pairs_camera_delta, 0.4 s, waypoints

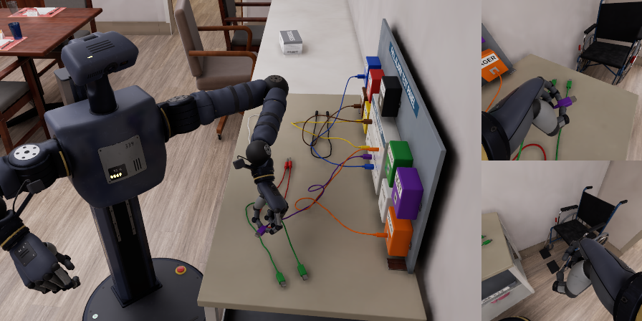R -349 245 929, 46 55 70, 52 47 -71, 14, tips 17 26 106, 17 67 108, 7 43 75, -10 40 66, -21 39 60. L 62 197 1227, -29 93 22, -73 -37 57, 3, tips 19 -36 107, 18 -63 108, 6 -45 63, -10 -42 57, -22 -42 51. Base. Camera 941, -4 -82 -57

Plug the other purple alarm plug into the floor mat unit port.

R: position x=+0 y=+0 z=+0 grip=-1 thumb thumb_x=+0 thumb_y=+0 thumb_z=+0 index index_x=-1 index_y=+0 index_z=+0 middle middle_x=+0 middle_y=+0 middle_z=+0 ring ring_x=+0 ring_y=+0 ring_z=+0 little little_x=+0 little_y=+0 little_z=+0 | L: position x=-2 y=-32 z=-22 rotation rx=-0.1 ry=-1.2 rz=-0.9 grip=-3 thumb thumb_x=+4 thumb_y=-30 thumb_z=-27 index index_x=+8 index_y=+33 index_z=-26 middle middle_x=+0 middle_y=+0 middle_z=+0 ring ring_x=-1 ring_y=-1 ring_z=-1 little little_x=+0 little_y=+0 little_z=+0
